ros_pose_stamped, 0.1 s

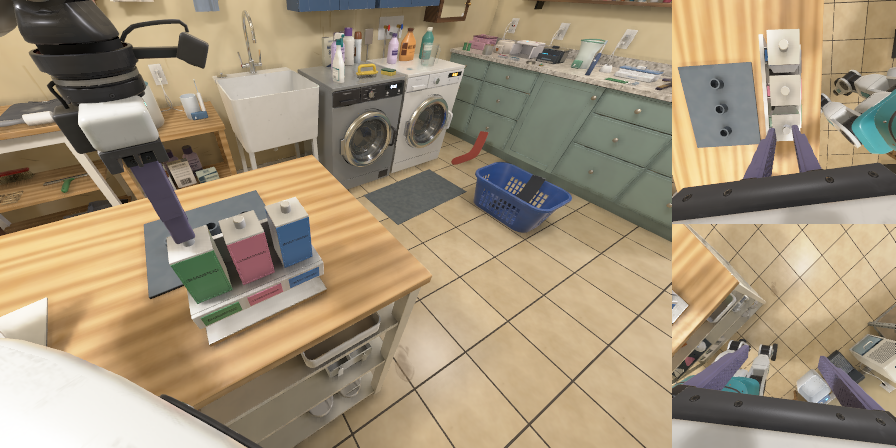R 359 -256 323, 0 0 -100, 0 -100 0, 128. L 301 329 227, -1 1 -100, -53 -85 0, 30. Head 23 43. Camera 146 32 468, 67 28 -68, 39 -92 0
right_pose: {position: {x: 0.3586, y: -0.2558, z: 0.3235}, orientation: {x: -1.000, y: 0.000, z: 0.000, w: 0.000}}
right_gripper: {position: 0.1280}
left_pose: {position: {x: 0.3011, y: 0.3291, z: 0.2268}, orientation: {x: -0.961, y: 0.275, z: 0.007, w: 0.002}}
left_gripper: {position: 0.0295}
head: {pan: 0.398, tilt: 0.752}

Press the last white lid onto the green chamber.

right_pose: {position: {x: 0.3587, y: -0.2557, z: 0.3233}, orientation: {x: -1.000, y: 0.001, z: 0.000, w: 0.000}}
left_pose: {position: {x: 0.3245, y: 0.3534, z: 0.2463}, orientation: {x: -0.961, y: 0.275, z: 0.006, w: 0.000}}
left_gripper: {position: 0.0465}
head: {pan: 0.399, tilt: 0.752}
